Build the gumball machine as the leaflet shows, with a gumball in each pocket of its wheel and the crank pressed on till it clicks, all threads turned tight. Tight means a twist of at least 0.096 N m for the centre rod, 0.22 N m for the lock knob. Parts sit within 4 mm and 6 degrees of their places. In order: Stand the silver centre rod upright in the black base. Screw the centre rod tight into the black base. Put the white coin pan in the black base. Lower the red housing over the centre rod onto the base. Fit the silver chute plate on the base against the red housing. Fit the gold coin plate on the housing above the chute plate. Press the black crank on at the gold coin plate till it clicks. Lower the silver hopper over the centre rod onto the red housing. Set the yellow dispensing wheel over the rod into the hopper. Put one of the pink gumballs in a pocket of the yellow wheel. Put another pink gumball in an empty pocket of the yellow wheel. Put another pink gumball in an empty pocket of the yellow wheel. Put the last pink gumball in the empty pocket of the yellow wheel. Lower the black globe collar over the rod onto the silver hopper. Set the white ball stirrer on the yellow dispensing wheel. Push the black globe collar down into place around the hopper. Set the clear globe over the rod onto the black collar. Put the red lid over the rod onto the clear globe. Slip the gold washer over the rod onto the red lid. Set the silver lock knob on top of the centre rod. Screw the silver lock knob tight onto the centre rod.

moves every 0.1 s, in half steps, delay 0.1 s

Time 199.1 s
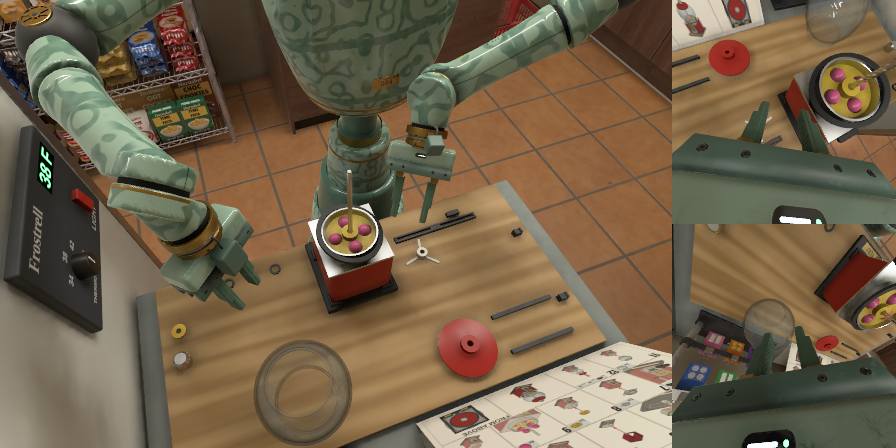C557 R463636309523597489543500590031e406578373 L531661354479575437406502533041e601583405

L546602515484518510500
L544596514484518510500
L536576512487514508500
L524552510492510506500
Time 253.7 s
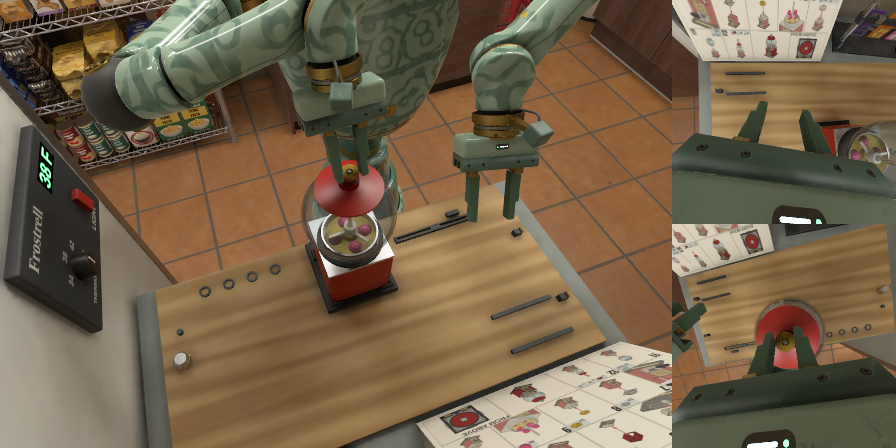C557 R502616345512593465406499466027e427588359 L556635338504582443400500493046e600554411

hold
R499502502
R499506502
R500508500
R500508500
R500508500
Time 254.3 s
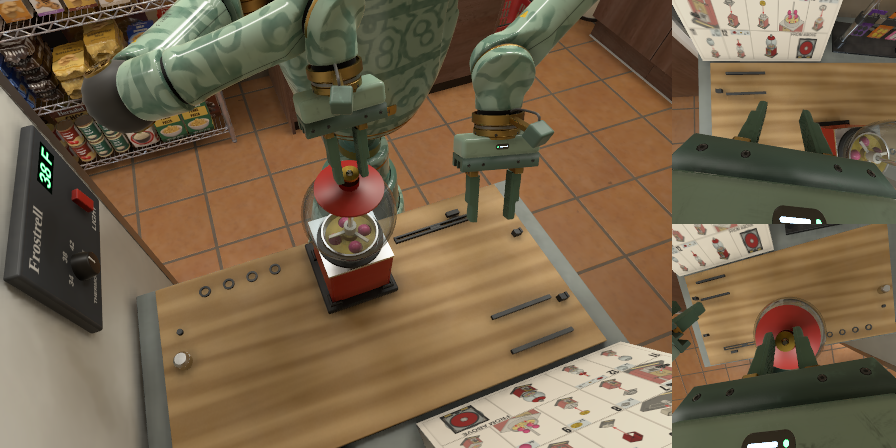C557 R502617345512593465406499466027e426589359 L556635338504582443400500493046e600554411

R500510500
R499510502
R499510502
R500500500
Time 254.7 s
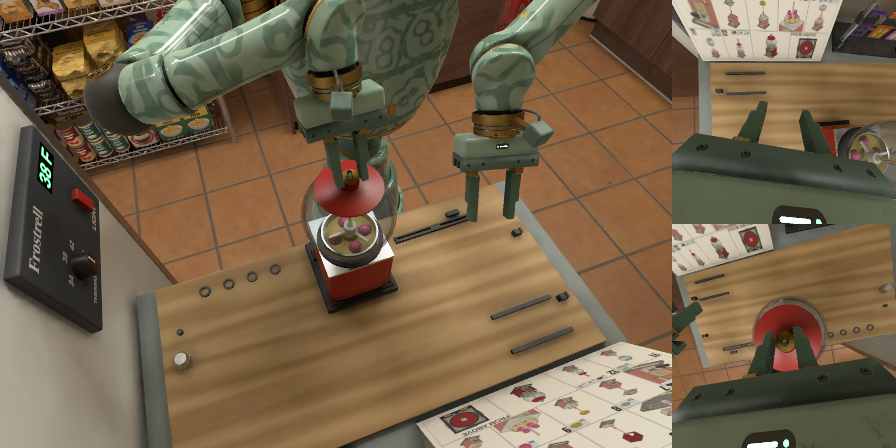C557 R502619345512593464406499466027e426590359 L556635338504582443400500493046e600554411

hold
hold
hold
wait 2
R499500502500500500513
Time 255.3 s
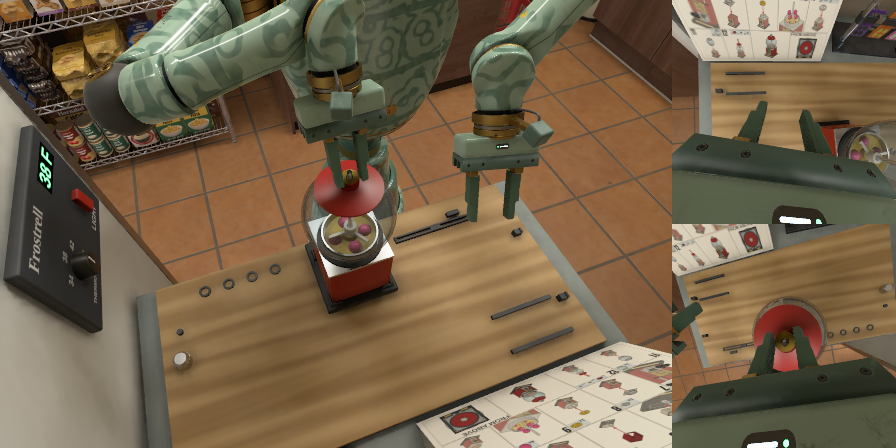C557 R502619345512593465406499466027e426590359 L556635338504582443400500493046e600554411

hold
hold
R500498500
R499488502
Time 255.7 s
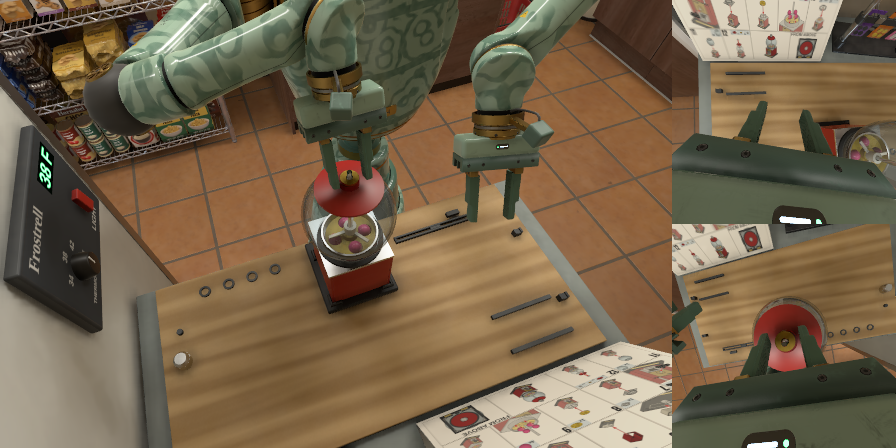C557 R501619345512593465406499466040e426590359 L556635338504582443400500493046e600554411

R496462511
R492436518500502500500
R487420521500506500500
R474434510500514500503
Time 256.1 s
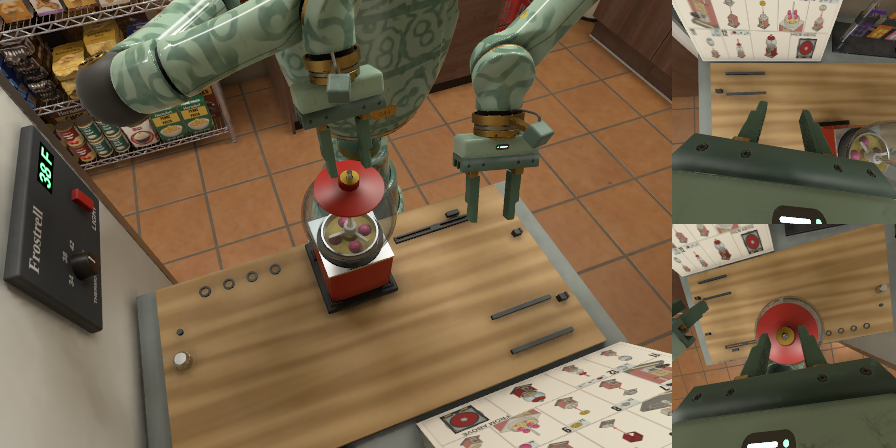C557 R500607348511593464405499468040e426580360 L556635338504582443400500493046e600554411

R447492483500536500500
R424548456503556499500
R410574441503564499500
R408576441500564500500
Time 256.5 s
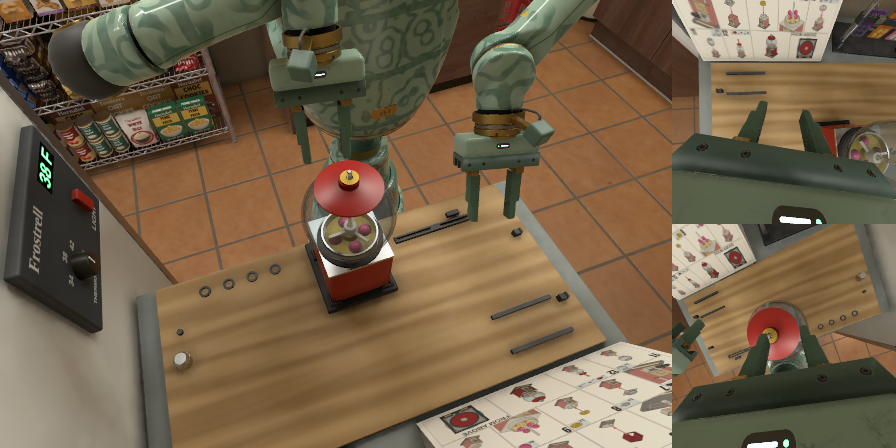C557 R488610342502593463400500495043e416580364 L556635338504582443400500493046e600554411

R411576444499564502500
R414578447499564502503
R416582448500562500500
R418586448500562500500
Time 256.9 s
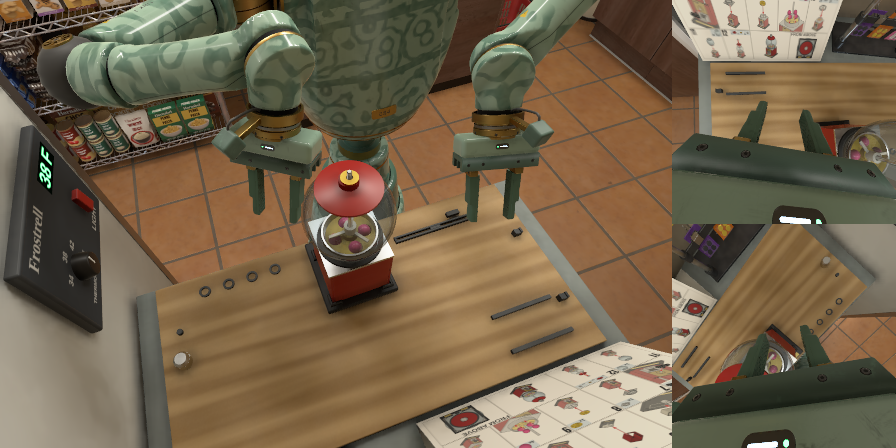C557 R470627331485593467409500540046e408588369 L556635339504582443400500493046e600554411

R421588451499562502500
R422590454497562501500
R422590454497560501500
R422590454498560499503
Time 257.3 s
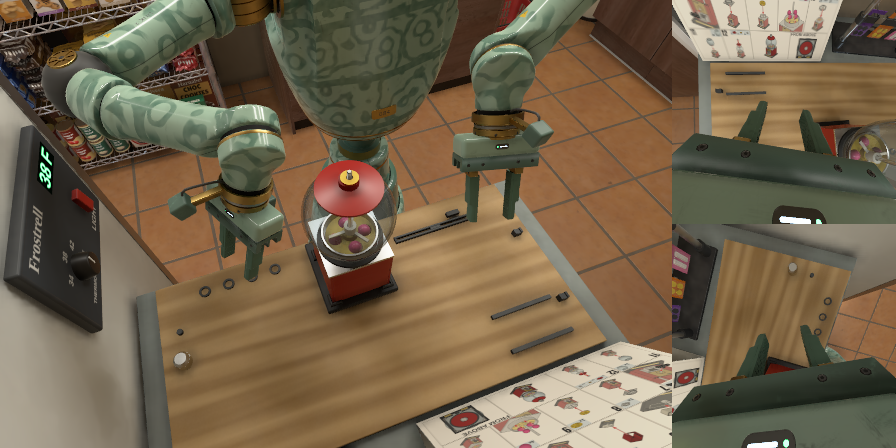C557 R453645321472593477435499576046e406595371 L556635338504582443400500493046e600554411

R426592455500560500500
R427592453500560500500
R429592454498560499500
R430590456497560501500
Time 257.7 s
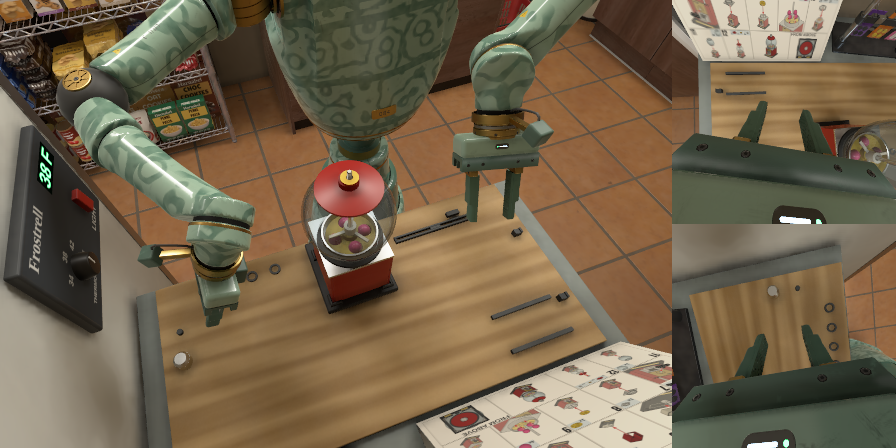C557 R437665311464593491473499596049e410601369 L556635338504582443400500493046e600554411

R432588457497558501500
R439580461498552499500
R455560471498538499500
R474538483498524499500
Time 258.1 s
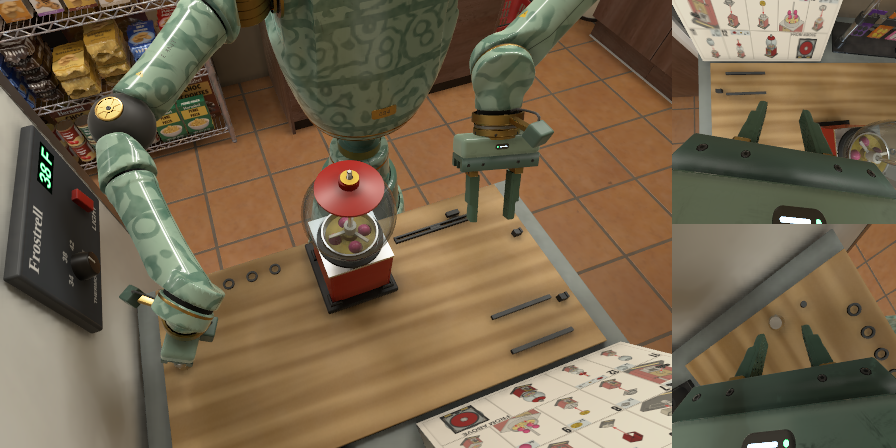C557 R423682303463593506513499599049e420609364 L556635338504582443400500493046e600554411

R490516493
hold
hold
hold
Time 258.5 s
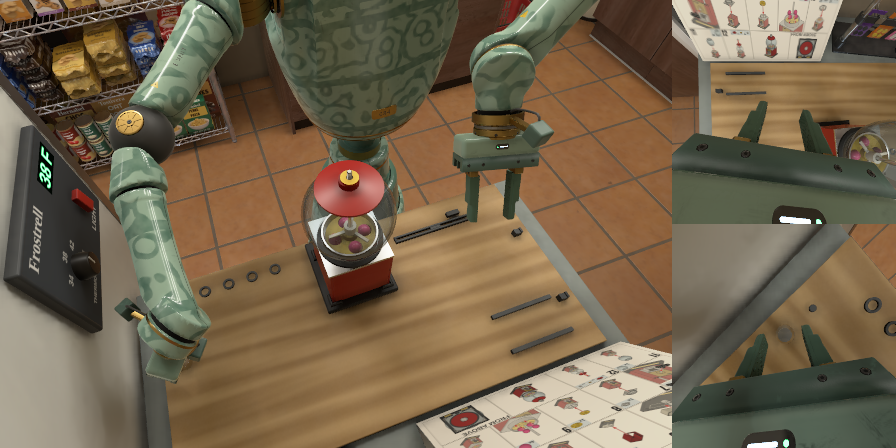C557 R421685302464593507519500598049e422611364 L556635338504582443400500493046e600554411

hold
hold
hold
R495520503
R488542505
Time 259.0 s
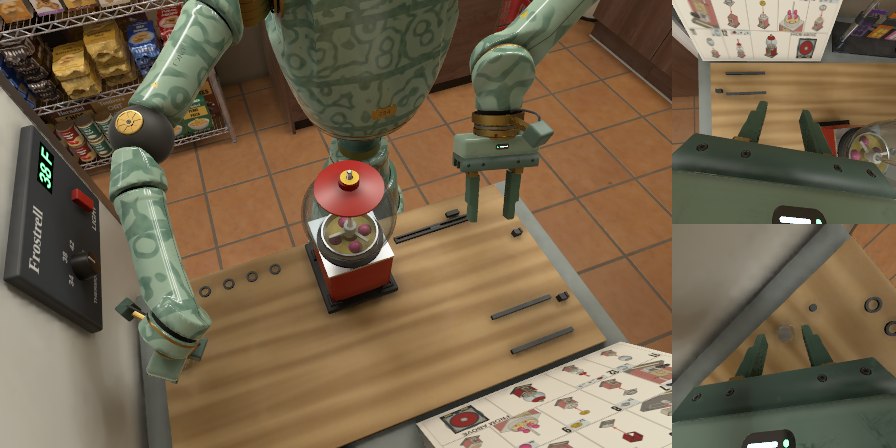C557 R421687302464593507519500598049e422611364 L556635338504582443400500493046e600554411

R488544505501498503500
R492532504
R495516503
hold
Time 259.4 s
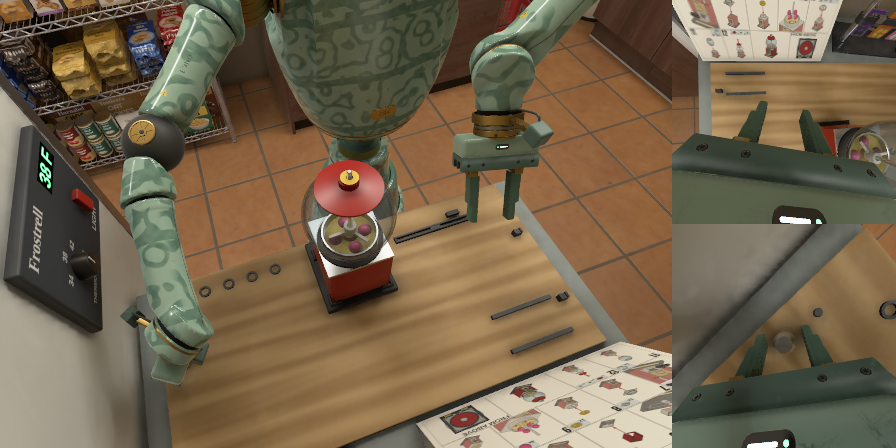C557 R419694302463592508519499598049e425615364 L556635338504582443400500493046e600554411

hold
R502498501498500499460
R502498501498500499460
R500498500500500500469
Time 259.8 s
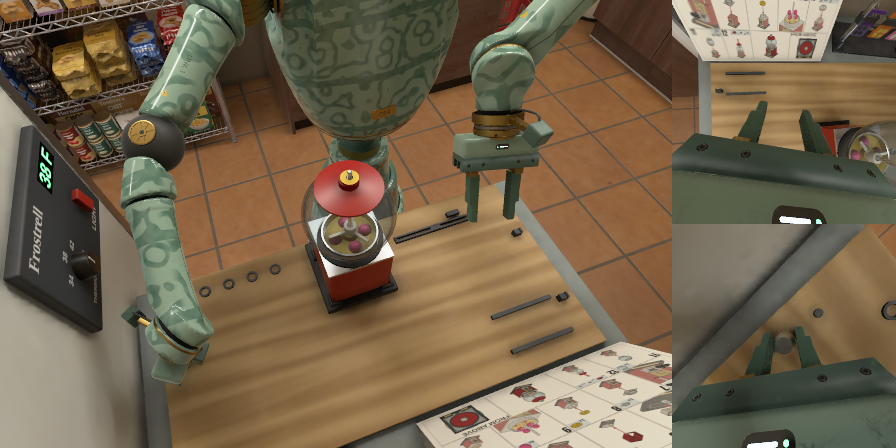C557 R419694302463593507518500598029e424615364 L556635338504582443400500493046e600554411

hold
hold
hold
R502470501
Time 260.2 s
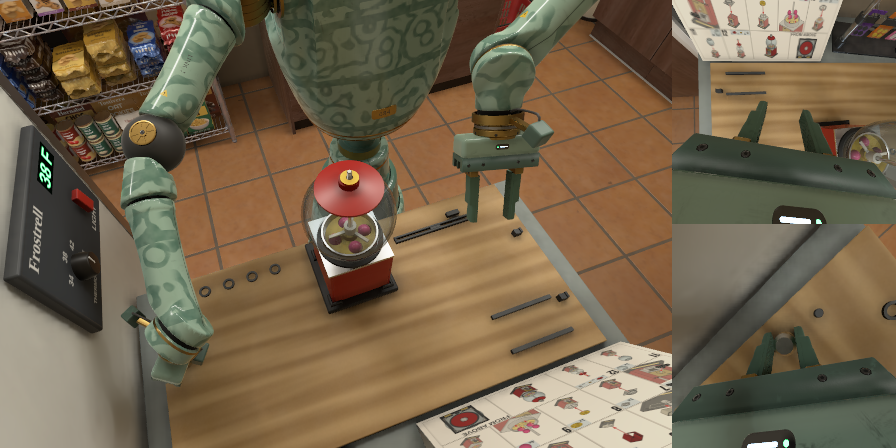C557 R419694302463593507519500598029e425615364 L556635338504582443400500493046e600554411

R505440504500496500500
R520420511501478498500
R539414521500456500500
R554416528500440500500
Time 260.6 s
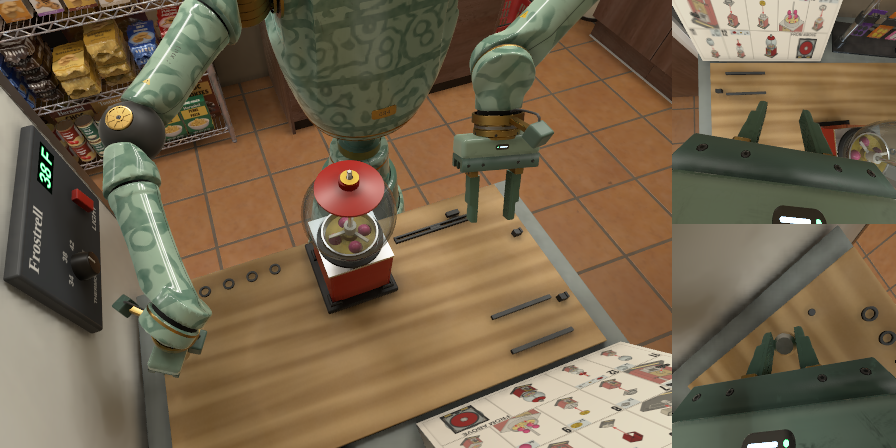C557 R423680304463593501503500600029e415608367 L556635338504582443400500493046e600554411

R563420533502432501500
R565422532502430501500
R567424532502428501500
R567424532500430500500
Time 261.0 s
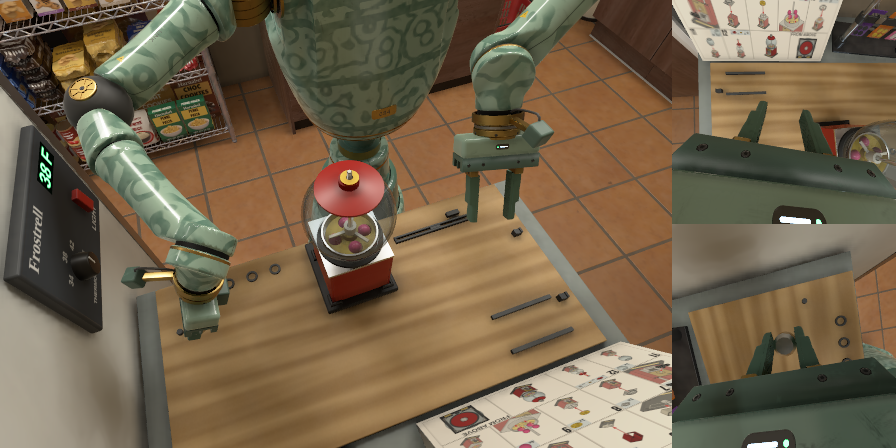C557 R438662311467593481450500586029e406601372 L556635338504582443400500493046e600554411

R569424533500428500500
R569424533500428500500
R569426533502430501500
R571424535502428501500
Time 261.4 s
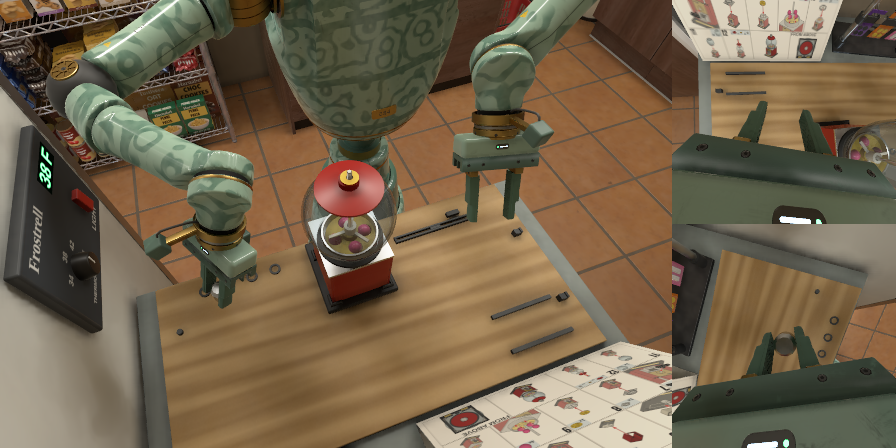C557 R452646317480593468414500551029e402597375 L556635338504582443400500493046e600554411

R571426535501428498500
R571428535501428498500e497478501
R572426536500428500500e504476495
R574428537500428500500
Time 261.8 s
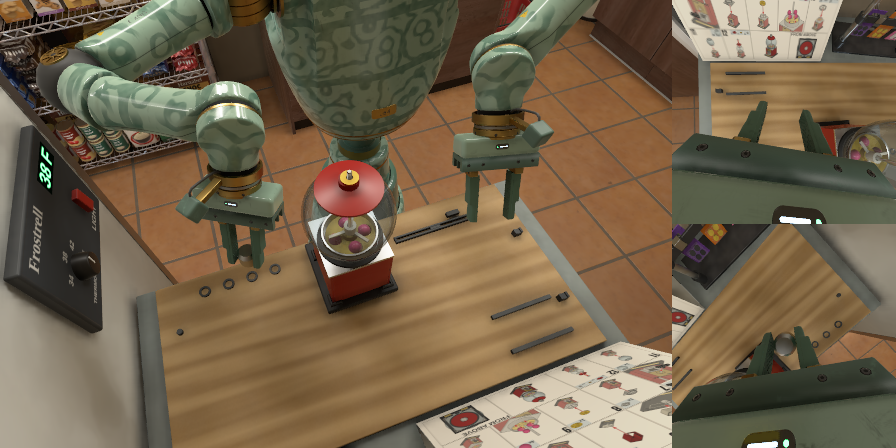C557 R465633324497593463400500509029e402593375 L556635338504582443400500493046e600553411

R572432538500430500500
R569434539501430498500
R569438541501430498500
R568442543500428500500
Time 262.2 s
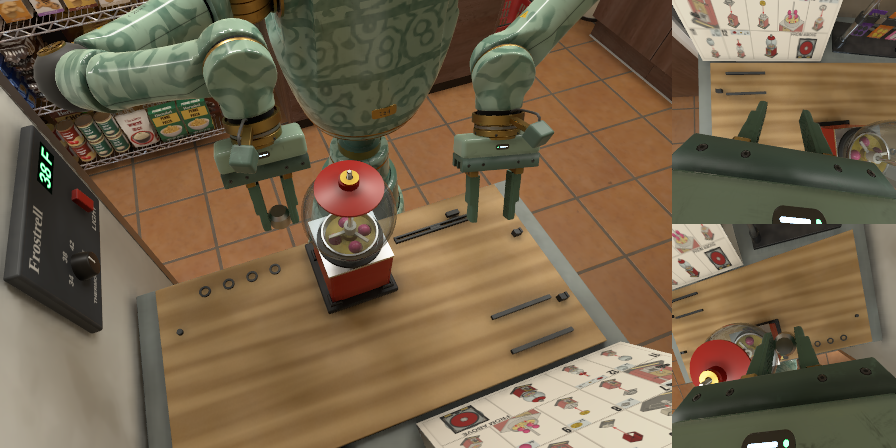C557 R480619332516593466409500459029e405590372 L556635338504582443400500493046e600553411

R565446540500432500500
R553458532501446498500
R536472524501462498500
R518486514500480500500
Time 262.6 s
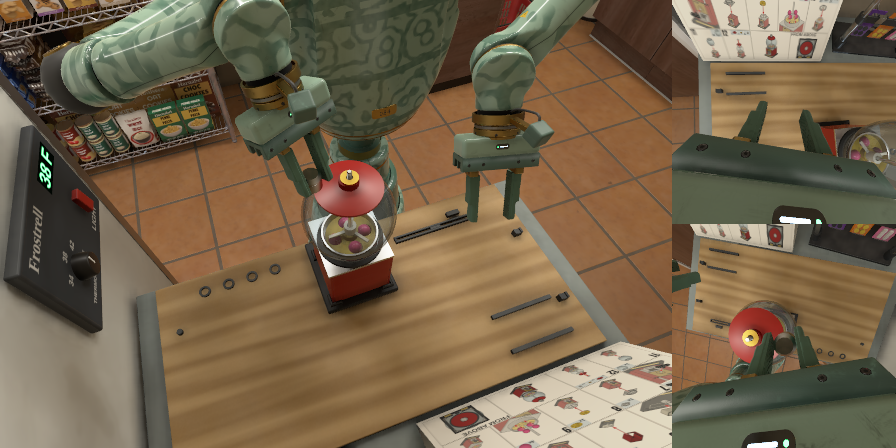C557 R491610339528593475434500425029e410588368 L556635338504582443400500493046e600553411

hold
R500498500
hold
hold
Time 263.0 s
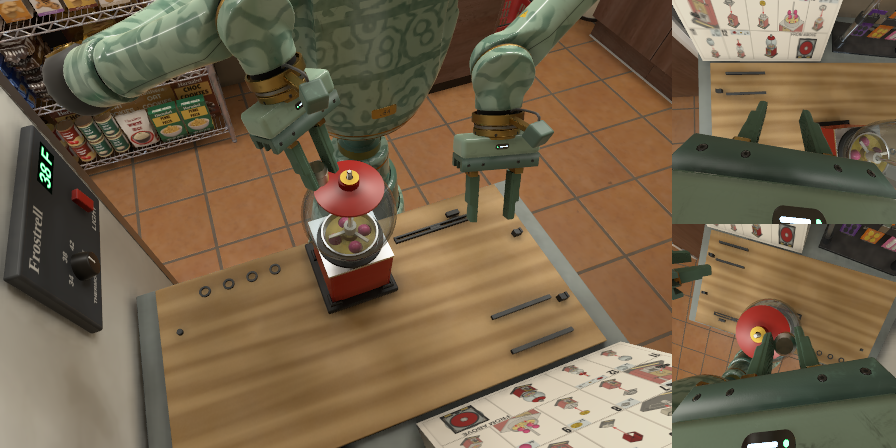C557 R492610339528593476434500425029e411587367 L556635338504582443400500493046e600553411

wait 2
R530500518
R557502533
R559508534497498501500
R541512524
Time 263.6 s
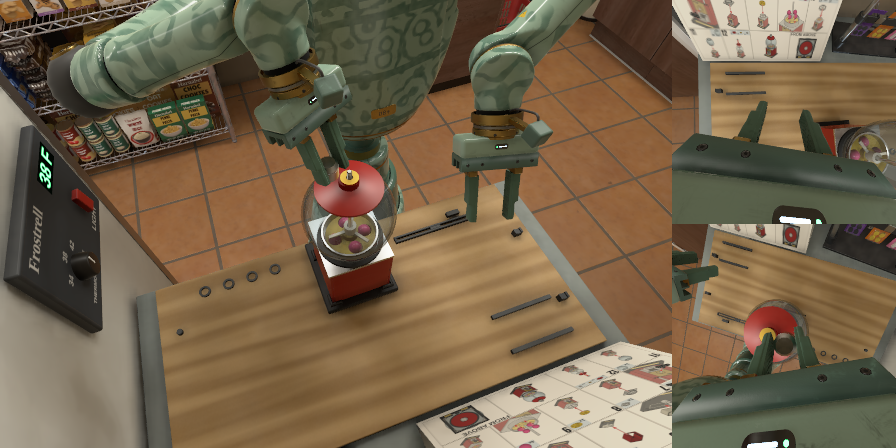C557 R499610343528593475434500425029e418586363 L556635338504582443400500493046e600553411

R519508512
hold
R499500502
hold
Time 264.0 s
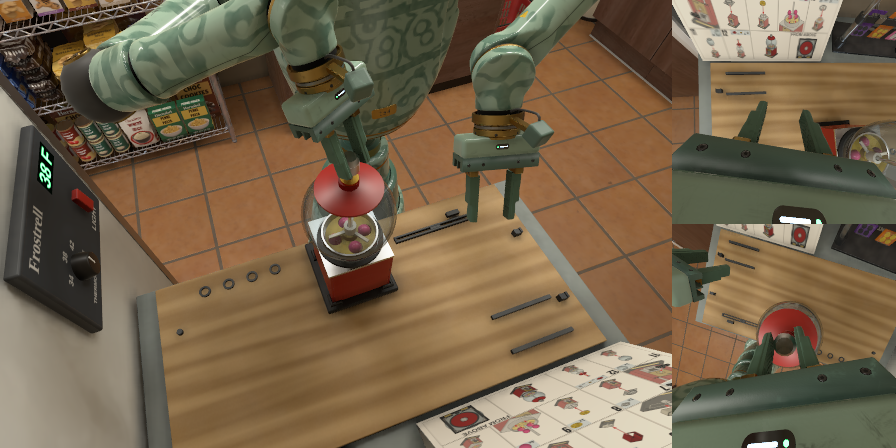C557 R502612345528593475435499424029e419587362 L556635338504582443400500493046e600553411

R501500503
R499504502
R499508502
R499508502
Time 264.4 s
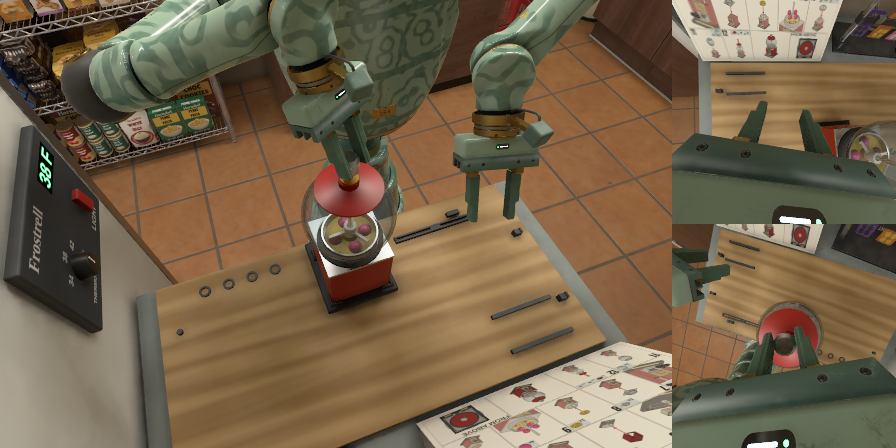C557 R503613345528593475435499424029e419587362 L556635338504582443400500493046e600553411

R499508502
R500510500
R500510500
R500510500
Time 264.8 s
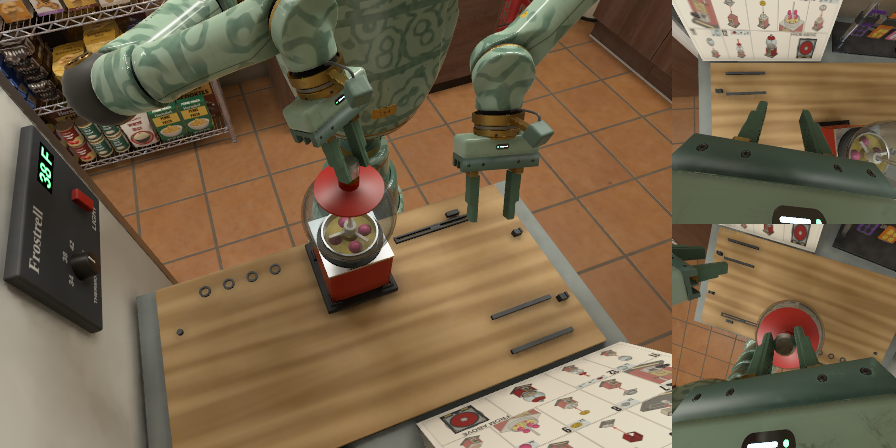C557 R503615345528593475435499424029e419588362 L556635338504582443400500493046e600553411

R499510502
R500510500
R500498500500500500500
hold
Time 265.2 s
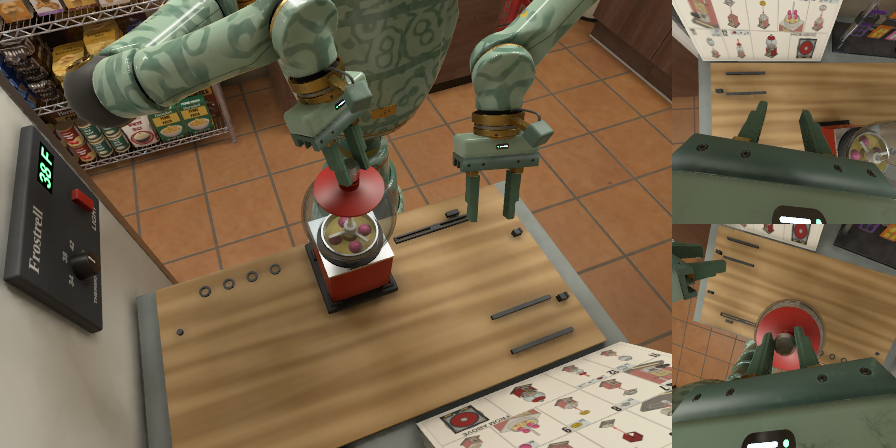C557 R503616345528593475435500424029e419589362 L556635339504582443400500493046e600554411

hold
hold
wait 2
R500500500499500502517
hold
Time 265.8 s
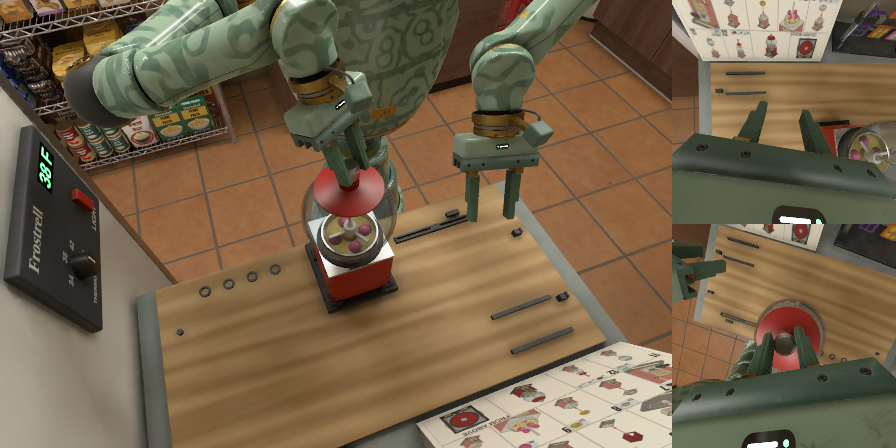C557 R503616345528593475435499424029e419589362 L556635338504582443400500493046e600553411

hold
hold
R499494502
R499476502
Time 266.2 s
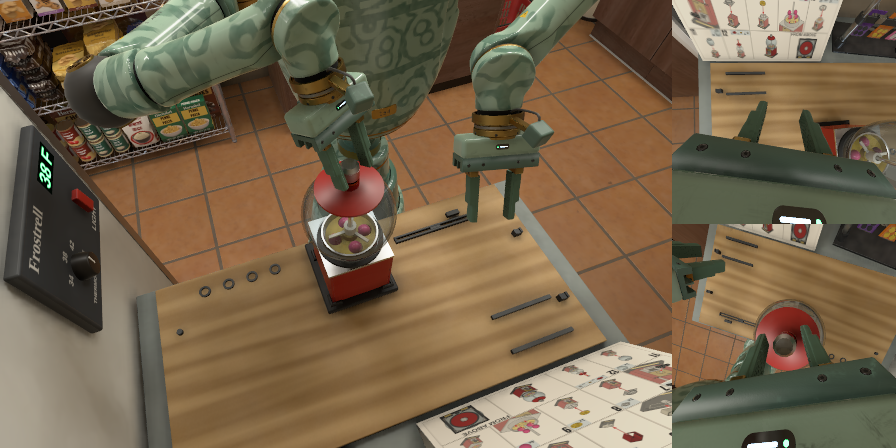C557 R503615345527593475435499424046e419589362 L556635338504582443400500493046e600553411

R499458502502502501500
R499458504511508512500
R496468507524516524500
R494484506530520531500
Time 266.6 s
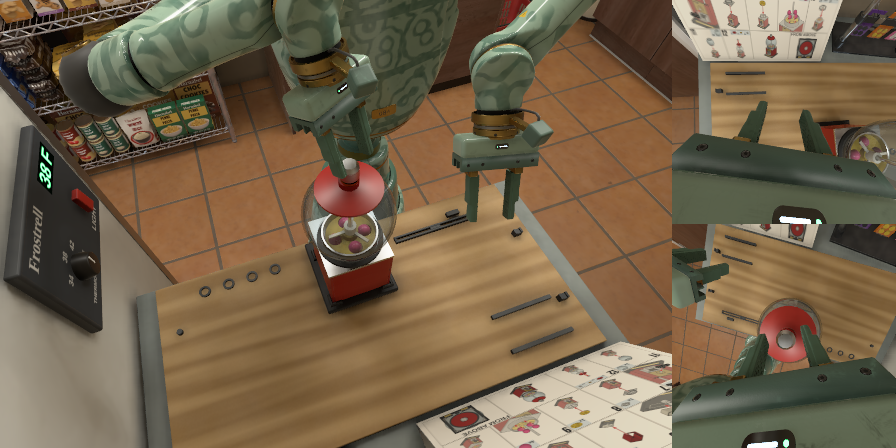C557 R502608346518597482431500428046e424580361 L556635338504582443400500493046e600553411

R492496506531520529500
R492502506526516523500
R494502504516510516500
R497500503508504507500
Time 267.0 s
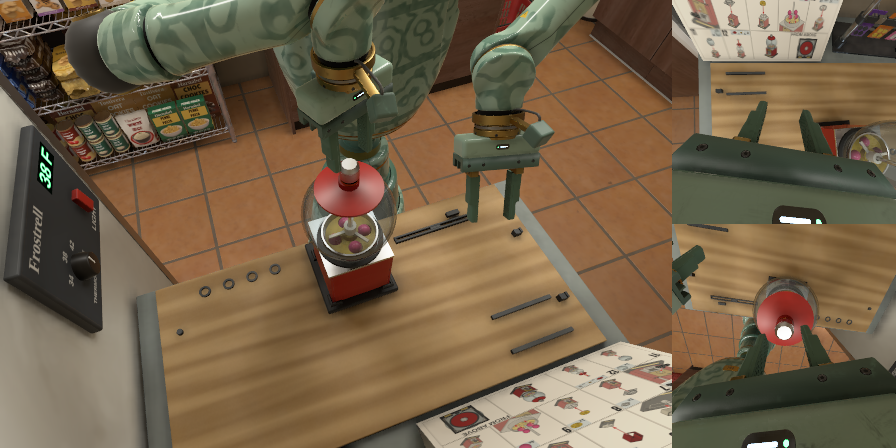C557 R501608346501600499423500436046e431572360 L556635338504582443400500493046e600553411

hold
hold
hold
hold
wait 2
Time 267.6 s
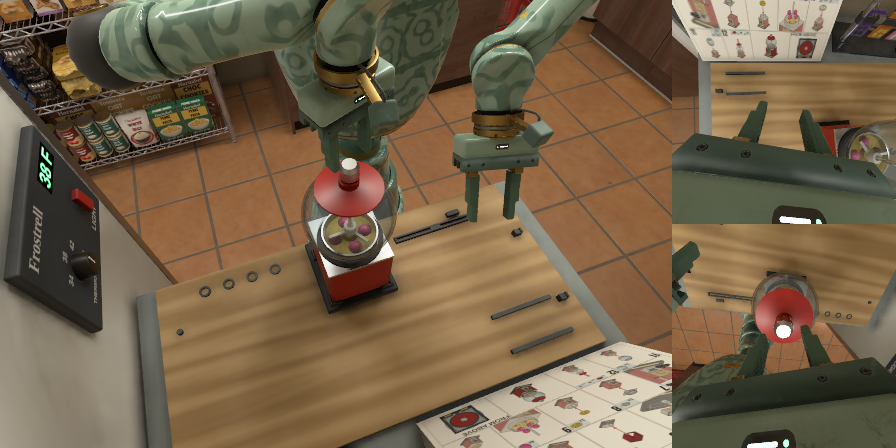C557 R501608347500600500423500437046e431571360 L556635338504582443400500493046e600553411

hold
hold
R499502502
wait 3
R499520502
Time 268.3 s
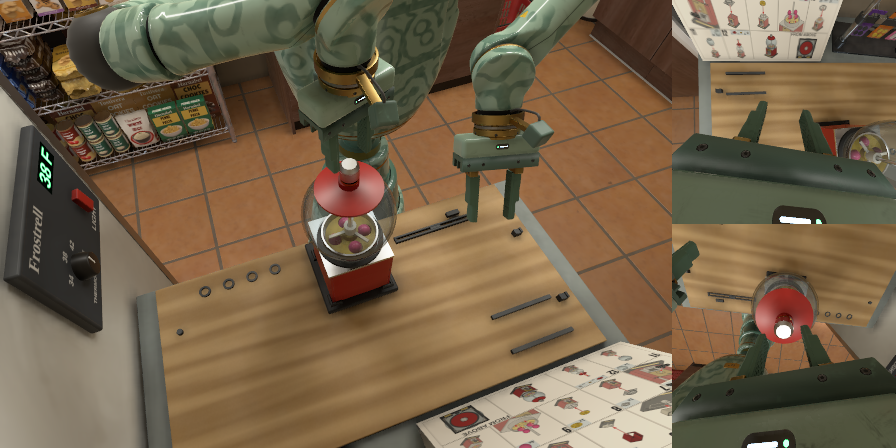C557 R501608347500600500423500437046e431572359 L556635338504582443400500493046e600553411

R499538504
R499542504
R499534502
R499520502
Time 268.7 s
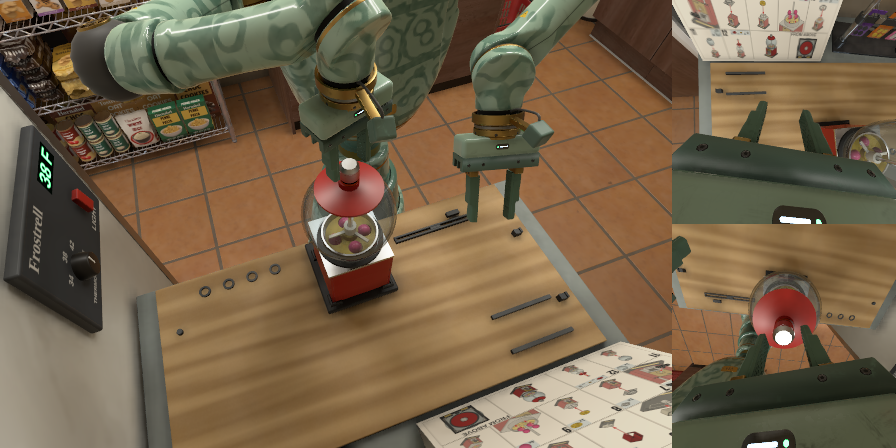C557 R500616347500600500423500437046e430577359 L556635338504582443400500493046e600553411

hold
hold
R500498500499500502460
R500498500499500502460
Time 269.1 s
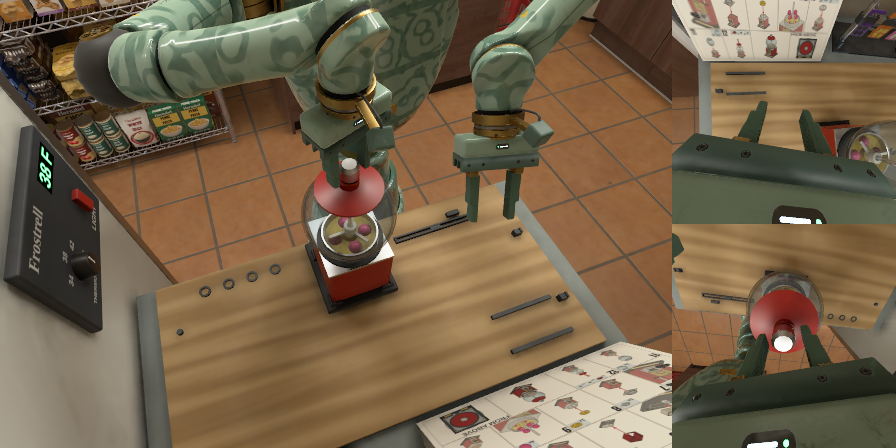C557 R500617347500600500423500437046e430577359 L556635338504582443400500493046e600553411

R502500501500500500460
R499500502500500500490
R499500502500502500490
R500500500500500500490
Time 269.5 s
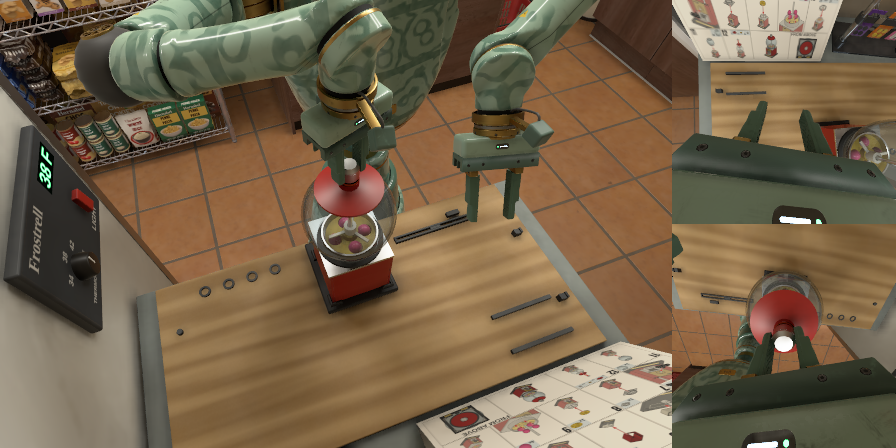C557 R500617347499600500422499437029e431577359 L556635338504582443400500493046e600553411

hold
hold
hold
hold
R499500502500544500500
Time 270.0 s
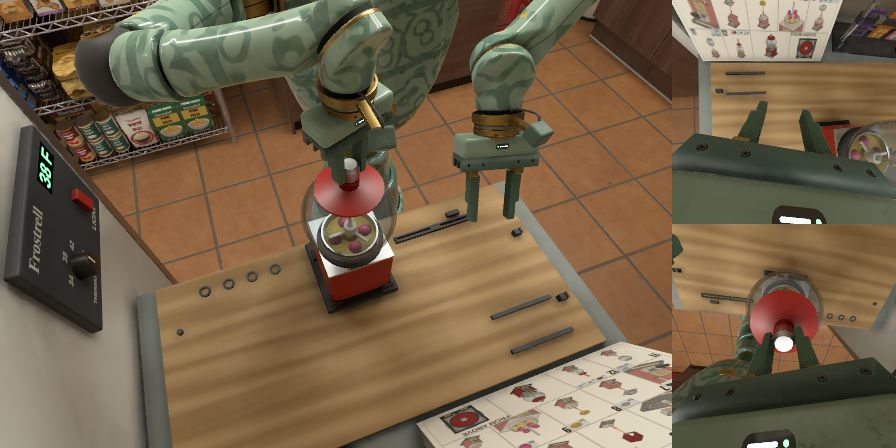C557 R500617347499600500423499437029e431577359 L556635338504582443400500493046e600553411

R499500502500588500500
R500500500501606498500
R500500500501608498500
R500500500500610500500
